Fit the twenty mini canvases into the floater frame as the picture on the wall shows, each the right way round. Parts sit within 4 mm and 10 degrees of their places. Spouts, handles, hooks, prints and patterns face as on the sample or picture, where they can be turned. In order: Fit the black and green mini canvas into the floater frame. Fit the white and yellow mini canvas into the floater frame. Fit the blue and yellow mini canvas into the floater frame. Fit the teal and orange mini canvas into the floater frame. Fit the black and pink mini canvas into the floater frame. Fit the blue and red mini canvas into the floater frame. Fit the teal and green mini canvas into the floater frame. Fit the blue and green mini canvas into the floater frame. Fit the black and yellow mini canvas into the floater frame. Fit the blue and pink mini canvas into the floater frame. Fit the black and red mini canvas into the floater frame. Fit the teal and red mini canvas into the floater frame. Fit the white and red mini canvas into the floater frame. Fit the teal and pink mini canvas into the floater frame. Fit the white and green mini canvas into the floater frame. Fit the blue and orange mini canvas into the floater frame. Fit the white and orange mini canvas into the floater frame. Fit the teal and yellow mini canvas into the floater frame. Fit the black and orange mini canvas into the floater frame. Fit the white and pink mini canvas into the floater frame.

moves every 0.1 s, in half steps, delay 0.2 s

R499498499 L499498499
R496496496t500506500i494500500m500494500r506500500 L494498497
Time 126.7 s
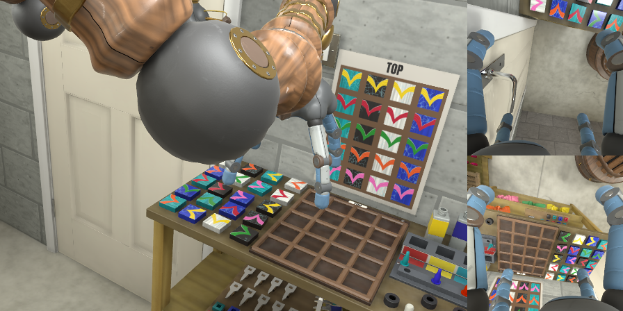C526 R536594435500600500454500589195t500390679i609500679m500609679r391500679e503529336 L477594572500600500546500411195t500610679i610500679m500390679r390500679e407551499

R491490492t500512500i489500500m500489500r511500500 L487498493
R484480482500498500500t500511500i489500500m500489500r511500500 L473498485
R474470473t500509500i489500500m500489500r511500500 L457498476
R474472473500498500500t500506500i489500500m500489500r511500500 L457498476
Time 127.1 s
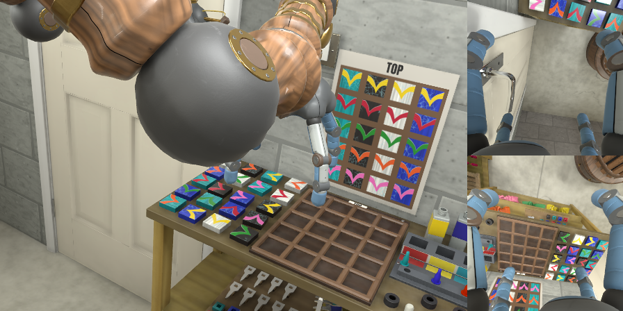C526 R535592434500600500453500588178t500401679i599500679m500599679r401500679e502529334 L474594571500600500546500411195t500610679i610500679m500390679r390500679e405553497

R482480481500498500500t500505500i489500500m500489500r511500500 L471498484
R488488486t500505500i489500500m500489500r511500500 L483500489
R491492489t500507500i489500500m500489500r511500500 L486502492
R491490492t500508500i489500500m500489500r511500500 L486500492
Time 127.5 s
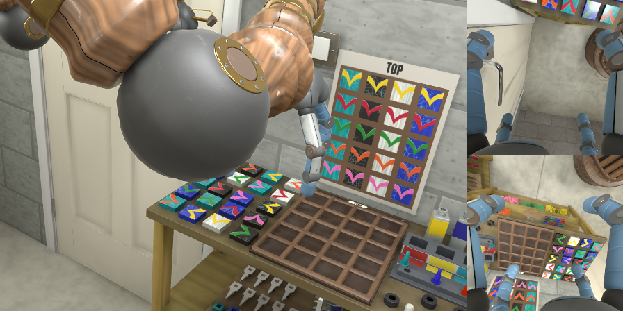C526 R531587429500600500452500588158t500409679i586500679m500586679r414500679e501529330 L467593567500600500546500411195t500610679i610500679m500390679r390500679e400556494

R488488492500498500500t500508500i489500500m500489500r511500500 L484496491
R487488488t500508500i489500500m500489500r511500500 L481498491e508504483
R488488486t500509500i489500500m500489500r511500500e505492491 L481498491e519502474
R490488488t500509500i488500500m500488500r512500500e510486493 L484496491e529498467
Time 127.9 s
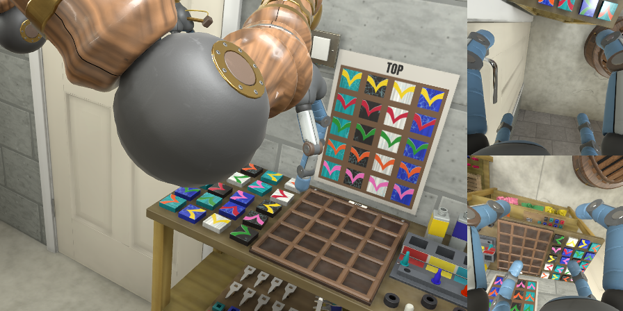C526 R529585427500600500452500587132t500420679i571500679m500571679r429500679e500530328 L464594565500600500546500411195t500610679i610500679m500390679r390500679e399557491

R490490488t500509500i488500500m500488500r512500500e511484491 L484496491e536496462
R485488486500498500500t500510500i488500500m500488500r512500500e511482488 L478500485e535498454
R481482482t500511500i487500500m500487500r513500500e512478481 L470500483e530500451
R478480477500498500500t500512500i487500500m500487500r513500500e513474477 L465500481e525498452
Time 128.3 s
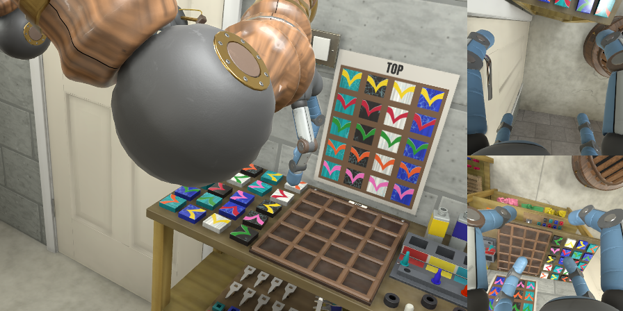C526 R527583425500600500451500587109t500430679i559500679m500559679r441500679e502527324 L461593563501600500546500411195t500610679i610500679m500390679r390500679e405558482

R477480478t500512500i487500500m500487500r513500500e513472477 L463500481e524498457
R477480478499498501500t500513500i487500500m500487500r513500500e513472477 L461498480e521498460
R474480473499496501500t500513499i487500499m500487499r513500499e508478474 L455498477e518498454
R468478467t500513499i494500499m500494499r506500499e509470464 L447500472e517498450
